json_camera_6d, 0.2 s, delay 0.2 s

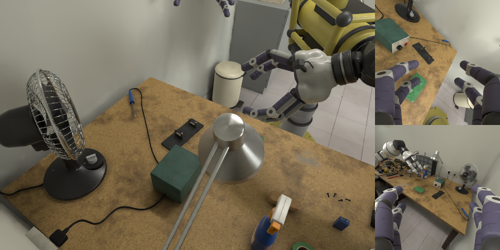R 72 -544 1034, -7 86 -50, -98 -15 -13, 202, tips 29 -117 235, 29 116 235, -29 116 235, -29 -116 235. L 216 -108 773, -72 14 68, 2 -97 23, 122, tips 30 79 235, 29 -68 235, -29 -68 235, -29 68 235. Camera 718, 0 -70 -72
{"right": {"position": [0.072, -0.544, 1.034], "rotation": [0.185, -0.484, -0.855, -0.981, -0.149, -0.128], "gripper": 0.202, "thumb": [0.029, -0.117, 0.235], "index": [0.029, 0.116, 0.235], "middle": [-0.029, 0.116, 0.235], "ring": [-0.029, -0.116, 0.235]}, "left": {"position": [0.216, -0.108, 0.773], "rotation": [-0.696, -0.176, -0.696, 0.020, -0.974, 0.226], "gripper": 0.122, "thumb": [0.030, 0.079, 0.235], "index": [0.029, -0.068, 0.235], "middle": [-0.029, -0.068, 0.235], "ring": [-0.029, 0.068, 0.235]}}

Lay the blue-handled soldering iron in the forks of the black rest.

{"right": {"position": [0.071, -0.544, 1.035], "rotation": [0.185, -0.487, -0.853, -0.981, -0.150, -0.127], "gripper": 0.202, "thumb": [0.029, -0.117, 0.235], "index": [0.029, 0.116, 0.235], "middle": [-0.029, 0.116, 0.235], "ring": [-0.029, -0.116, 0.235]}, "left": {"position": [0.123, -0.123, 0.815], "rotation": [-0.670, 0.111, -0.734, -0.250, -0.965, 0.083], "gripper": 0.090, "thumb": [0.030, 0.063, 0.235], "index": [0.029, -0.049, 0.233], "middle": [-0.029, -0.049, 0.233], "ring": [-0.029, 0.049, 0.233]}}
